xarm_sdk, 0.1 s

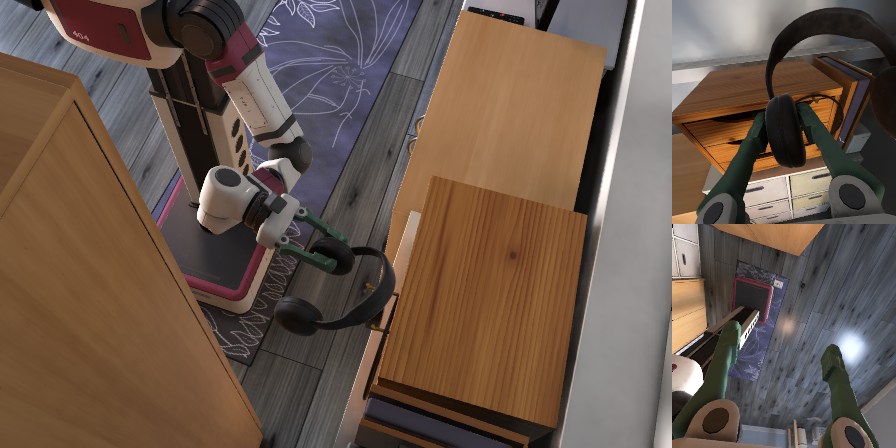R 271 -287 432, 0 0 -100, 0 -100 0, 100. L 371 544 349, 15 97 -18, 98 -11 18, 32. Camera 791 679 1374, -41 -13 -90, -32 95 1
right.set_servo_cartesian([271.2, -286.8, 431.9, 179.9, 0.1, 0.0])
right.set_gripper_position(850)
left.set_servo_cartesian([371.4, 543.8, 348.6, 133.8, -75.3, 128.6])
left.set_gripper_position(276)

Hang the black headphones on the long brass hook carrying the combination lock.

right.set_servo_cartesian([270.7, -287.3, 431.8, 180.0, 0.0, 0.0])
left.set_servo_cartesian([348.2, 514.3, 314.7, 157.3, -80.5, 109.4])
left.set_gripper_position(0)
